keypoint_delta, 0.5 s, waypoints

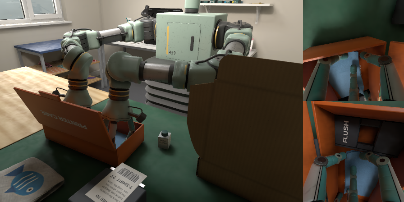R -252 400 595, -9 98 -19, 75 19 63, 38, tips 0 -29 147, 23 12 146, -22 12 146. L -109 399 518, -10 98 -19, -9 -20 -98, 34, tips 0 27 146, 21 -12 146, -21 -12 146. Camera 431, 0 43 90, 100 -1 0

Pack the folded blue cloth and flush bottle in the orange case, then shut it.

R511440509481496485518505518t500490500i512507500m487508500 L511439514500499494501501507t500502500i504498500m496497500
